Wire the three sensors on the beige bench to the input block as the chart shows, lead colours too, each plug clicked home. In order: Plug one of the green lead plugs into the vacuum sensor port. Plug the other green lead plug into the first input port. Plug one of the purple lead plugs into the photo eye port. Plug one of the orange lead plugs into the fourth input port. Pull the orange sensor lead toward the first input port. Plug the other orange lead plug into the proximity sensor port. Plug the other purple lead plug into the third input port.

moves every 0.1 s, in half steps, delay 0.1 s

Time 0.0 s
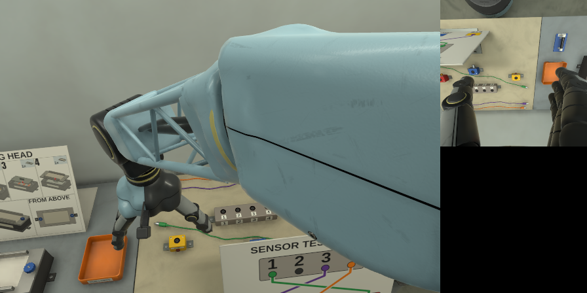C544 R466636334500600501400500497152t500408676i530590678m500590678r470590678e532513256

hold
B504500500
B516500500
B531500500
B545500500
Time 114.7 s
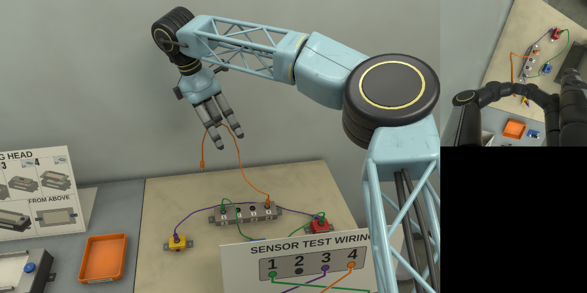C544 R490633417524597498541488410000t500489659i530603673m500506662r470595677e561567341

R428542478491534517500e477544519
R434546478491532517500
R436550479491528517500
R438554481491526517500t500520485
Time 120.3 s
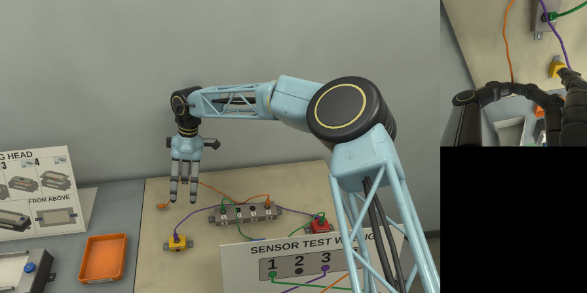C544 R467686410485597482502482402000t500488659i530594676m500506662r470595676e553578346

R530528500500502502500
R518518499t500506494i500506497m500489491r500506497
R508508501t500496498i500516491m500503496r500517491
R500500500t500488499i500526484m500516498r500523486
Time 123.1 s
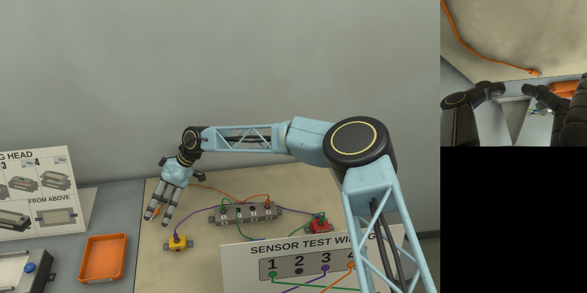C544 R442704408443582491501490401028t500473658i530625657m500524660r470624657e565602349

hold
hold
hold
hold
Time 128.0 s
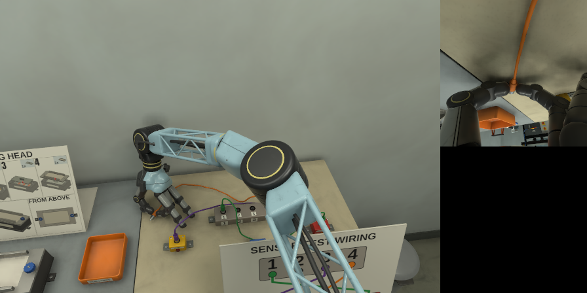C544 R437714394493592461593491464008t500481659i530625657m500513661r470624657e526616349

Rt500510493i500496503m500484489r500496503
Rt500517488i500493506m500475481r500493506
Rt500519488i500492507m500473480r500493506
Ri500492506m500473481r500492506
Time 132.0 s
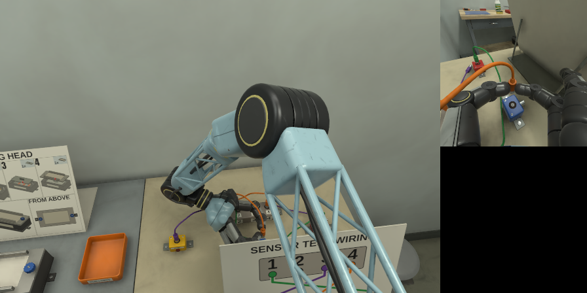C544 R524691359585537462459500409006t500482659i530596676m500512660r470593677e523574342

Ri500499500r500502499
hold
R498508500498500502500
R494524499497500504500t500510493i500501499r500502499
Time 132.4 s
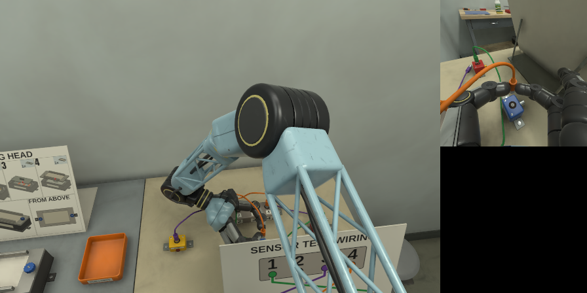C544 R524691359585537462459500409006t500482659i530593677m500512661r470592677e523574342

R490536501497500506500
R492538499495500503500
R494532499497500504500t500511494m500484490r500501500e503530510
R498524500
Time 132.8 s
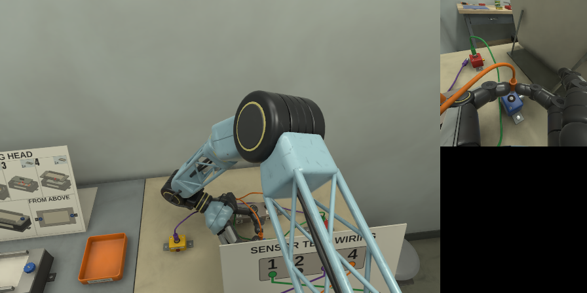C544 R522697359584539461459497409007t500482659i530594676m500512661r470593677e522579343

R500516500
R500514500500500500500
R500514500
R500512500t500512493m500482489
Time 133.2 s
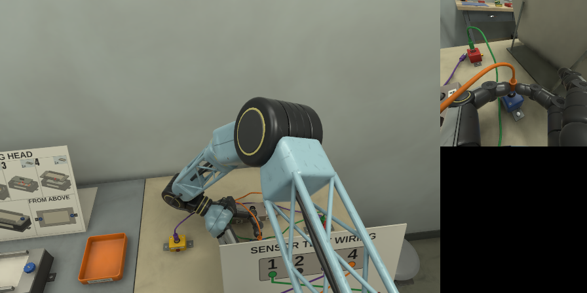C544 R522701359583539461459496409006t500482659i530594676m500512661r470594677e523583344

Rt500514492m500479487
R500508498t500515491m500477485
Rt500517489m500474482
R500506498t500519488m500472480
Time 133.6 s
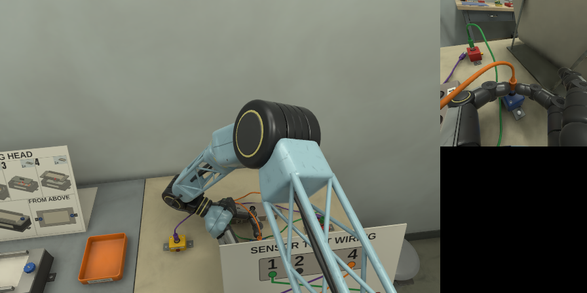C544 R522702360583539461459496409006t500482659i530594676m500512661r470594677e522584345

R500506498t500521486m500469477
hold
R500506498
hold
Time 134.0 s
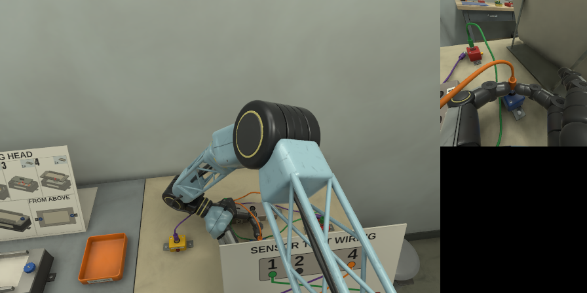C544 R522703360583539461459496409006t500482659i530594676m500511661r470594677e522584345

R500506500
hold
R500508498
hold
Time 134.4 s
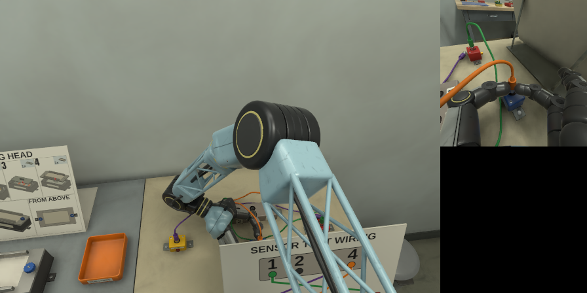C544 R522703360583539461459496409006t500482659i530594676m500511661r470594677e522585345

R498508500
hold
R500510498
hold
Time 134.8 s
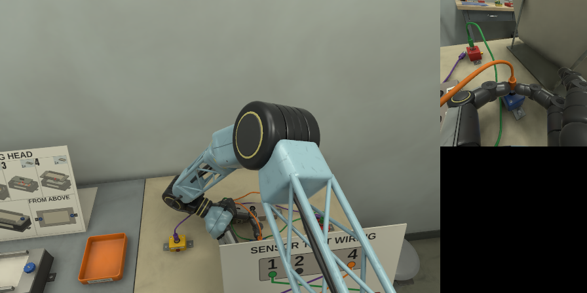C544 R522703360583539461459496409006t500482659i530594676m500511661r470594677e522585345

R498510500
R498508500
hold
R500508500
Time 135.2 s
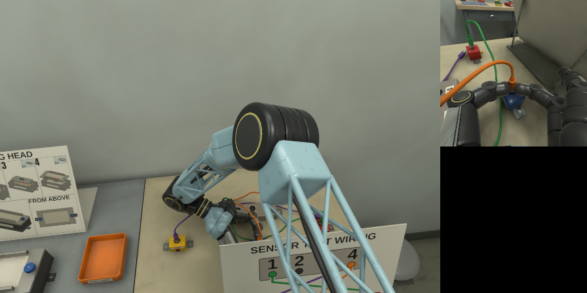C544 R522704360583539461459496409006t500482659i530594676m500511661r470594677e522586345

hold
R498510500
hold
hold
R500508498
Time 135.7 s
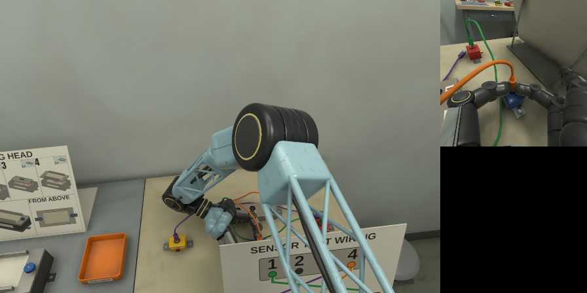C544 R522704360583539461459496409006t500482659i530594676m500511661r470594677e522586345

hold
hold
hold
R502504498t500520487i500503499m500472480r500503499
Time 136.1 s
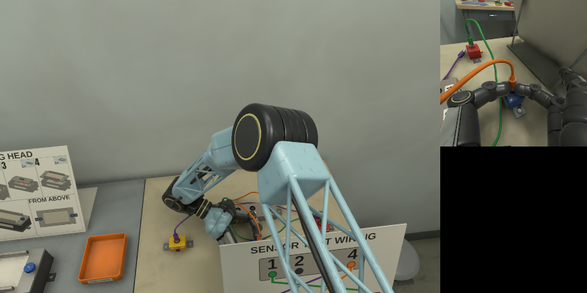C544 R522704360583539461459496409006t500482659i530594676m500511661r470594677e522586345

R502502498t500510492i500513494m500485489r500513493
Rt500498497i500521488m500504497r500517491
Rt500492500i500526483m500512500r500526482
R500500500t500491500i500520485m500514500r500521485
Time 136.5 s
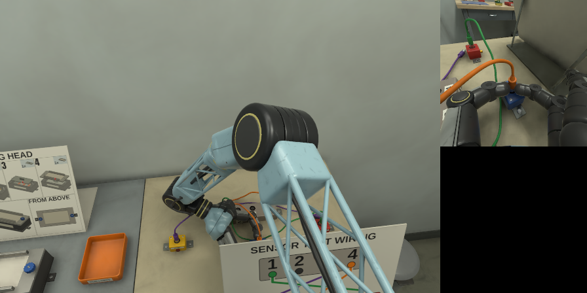C544 R522705360583539461459496409007t500481658i530609669m500512659r470607670e522586345

Rt500492500r500513490
Rt500497499i500505496m500504500r500506495
Rr500501499
R492496503t500501500m500499500
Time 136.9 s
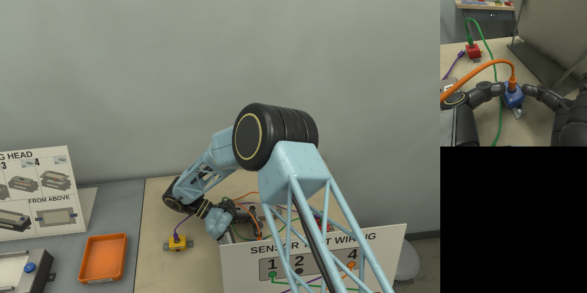C544 R522705360583539461459496409027t500474657i530625656m500524660r470624657e522586345

R477486509r500501499
R458476510r500502498
R443468504500500502500
R434464495501500504500
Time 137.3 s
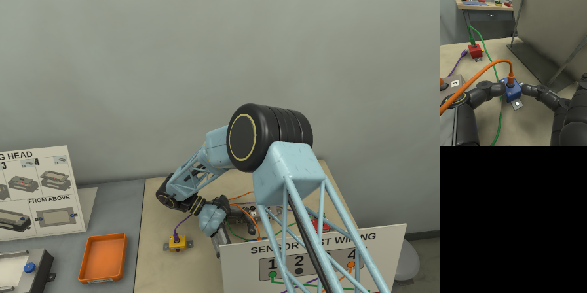C544 R516701361583540461459496409025t500475658i530625657m500523660r470623659e519586344

R432462482505500507500
R433462474506500511500r500503497
R434462470506500513500
R437456473508500517500
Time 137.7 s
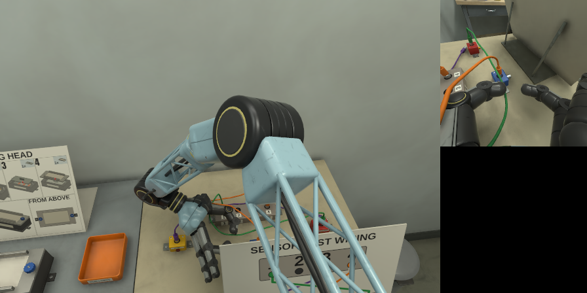C544 R501693357581546463460497408025t500475658i530625657m500523660r470623659e514579341

R445446476509502522500
R460434484510502526500e536420477
R475424492512502528500
R490418503514502528500
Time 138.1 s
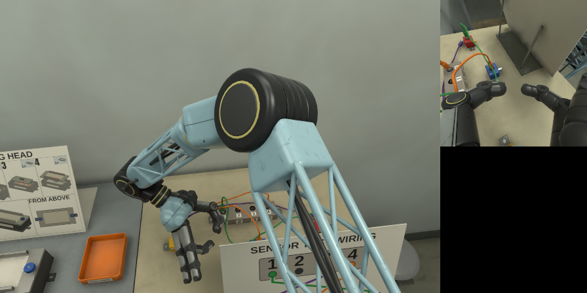C544 R490682353572561467461497408025t500475658i530625657m500523660r470622659e516565336

R502416512512502528500
R512422518510500526500
R517428523509500523500
R514448518508502517500
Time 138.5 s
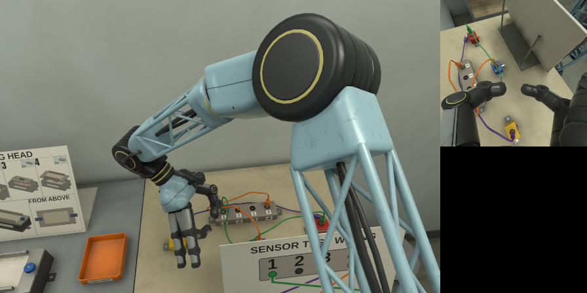C544 R491665355559576473462497408025t500475658i530625657m500523660r470622659e529545328

R507474509
hold
hold
hold
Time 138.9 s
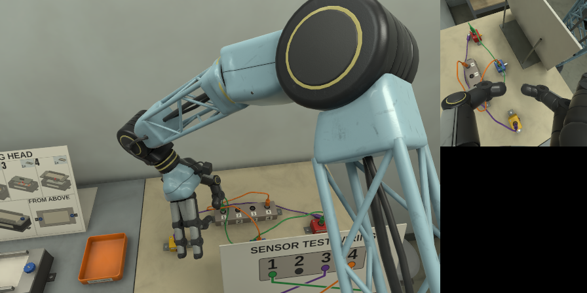C544 R491661357554580475461497408025t500475658i530625657m500523660r470622659e535539324

hold
hold
R502500500
hold
hold
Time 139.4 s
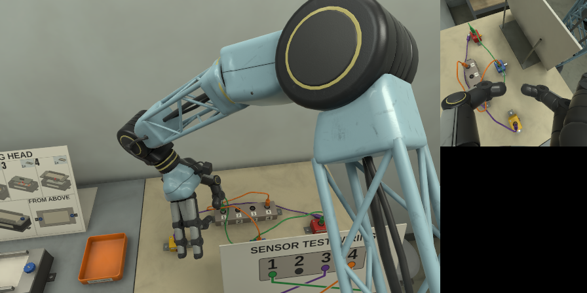C544 R492660357554580475461497408025t500475658i530625657m500523660r470622659e535539325

hold
R514504512495506503500t500498500m500502500
R533510525493514507500
R561522541491520509500
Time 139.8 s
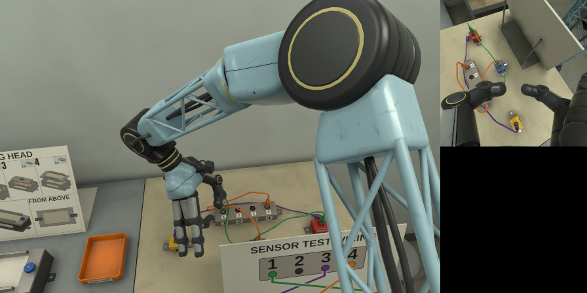C544 R494661359552580472458495409027t500474658i530625657m500524660r470622659e536539325

R582532550488524510500e572538531
R595536556486524510500t500499500
R605540558489522508500
R605540554489520506500
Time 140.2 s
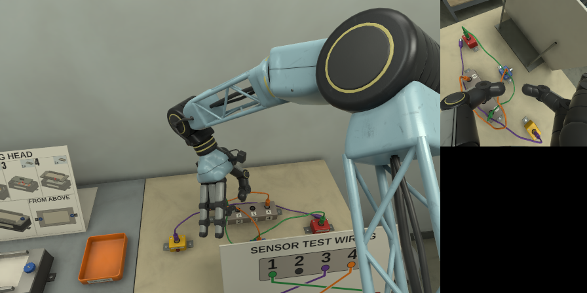C544 R511667369541580457445484418029t500473658i530625657m500525660r470622659e549546331

R604538551492518503500
R606544548492516501500
R605550542494512499500
R606554536496510499500
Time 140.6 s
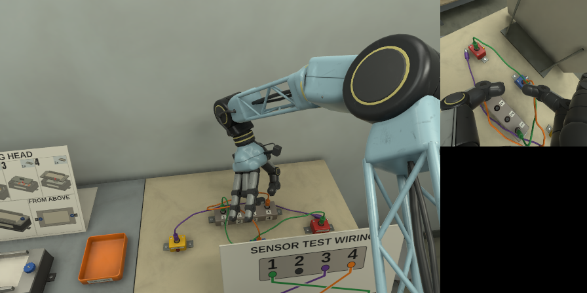C544 R532676380533578446435477427029t500472658i530625657m500525660r470622659e562557336

R605556531496508497500
R603562529497508495500
R599566528497508493500
R595568526499506492500
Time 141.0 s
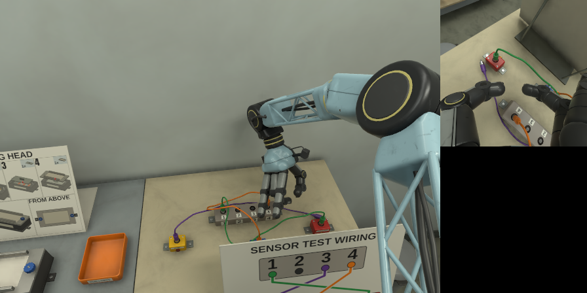C544 R554689387530575441430476433029t500472658i530625657m500525660r470622659e571568340

R586566521500506488500
R561558511502504484500
R536546503503502482500
R514524498504500486500
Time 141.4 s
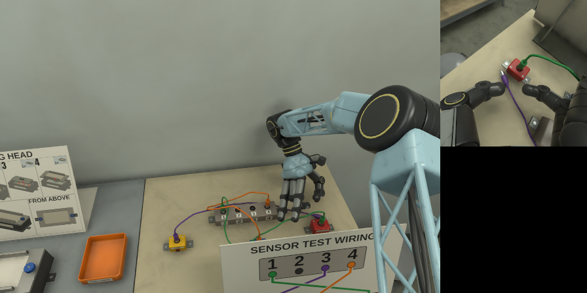C544 R571702390534572439425482437029t500472658i530625657m500525660r470622659e575581344

hold
R500500500
hold
hold
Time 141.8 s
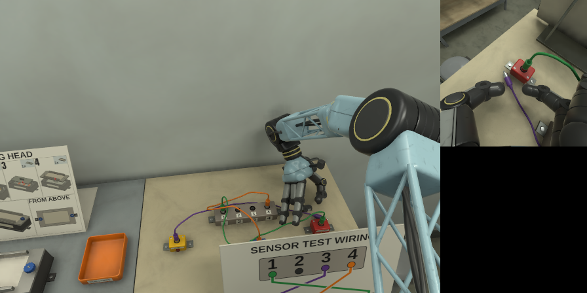C544 R572704390537571440424486437029t500472658i530625657m500525660r470622659e574583344

hold
R498498500
hold
hold
hold
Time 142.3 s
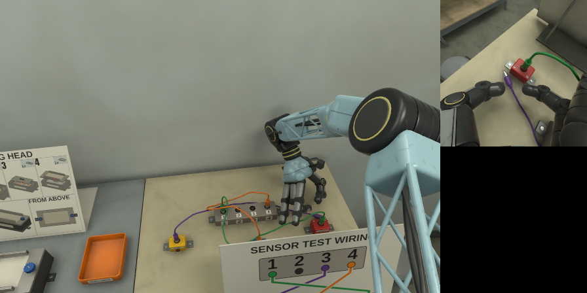C544 R571703390537571441424486436029t500472658i530625657m500525660r470622659e573583344

R503514496
R505528495
R507536495
R504534499
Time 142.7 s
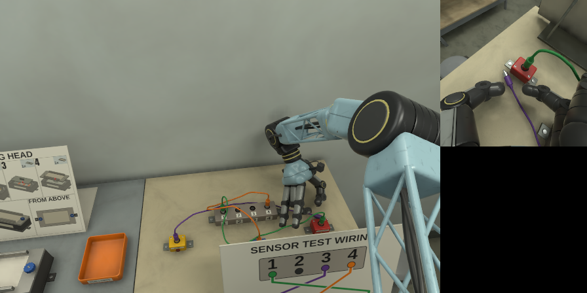C544 R572707389537571440424486436029t500472658i530625657m500525660r470622659e574584345

R506530503
R509528505
R519518509500498500500
R527506510500496500500
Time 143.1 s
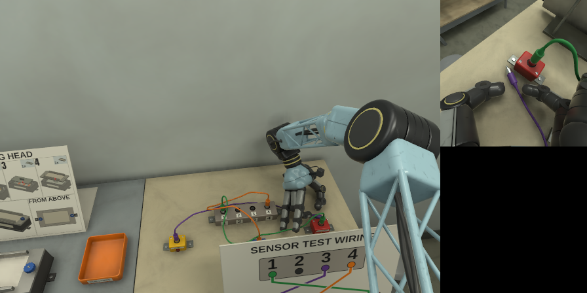C544 R574714390537571440424486436029t500472658i530625657m500525660r470622659e574590346

R527500510500494500500
R521500507
R512500504
R504500503500498500500
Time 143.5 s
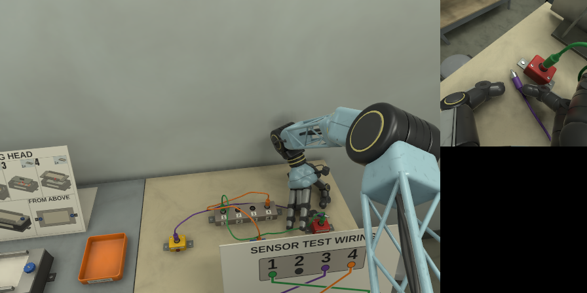C544 R579714392539571441426486434030t500472658i530625657m500526660r470622659e575591346

Ri500499500
hold
hold
hold
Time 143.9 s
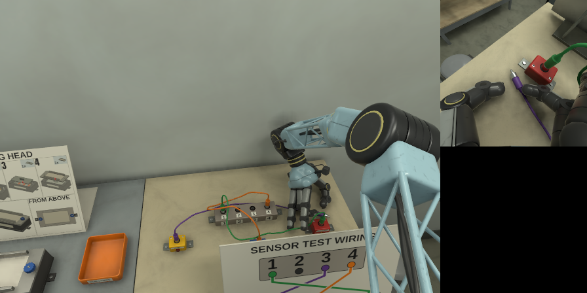C544 R579714392539571441426486434030t500472658i530624657m500526660r470622659e575591346

R504500499
R508500497t500502500m500499500r500502498
R511502495m500498499
R508504497t500506498i500498502m500491496r500499500
Ri500496504m500490496r500497502
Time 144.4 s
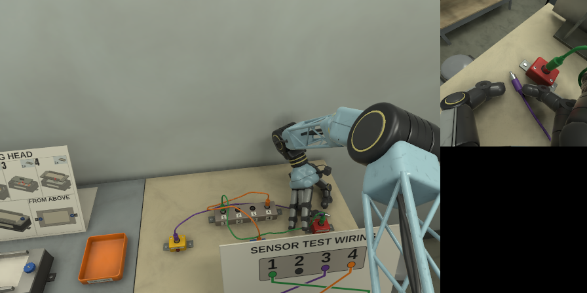C544 R580714392539571441426486434028t500474658i530624656m500525660r470622660e576591346

R502502498t500503499m500494498r500497502
Rt500503500i500494505m500497500r500499501
Rt500503499i500493506m500497500
Rt500504499i500493505m500496500
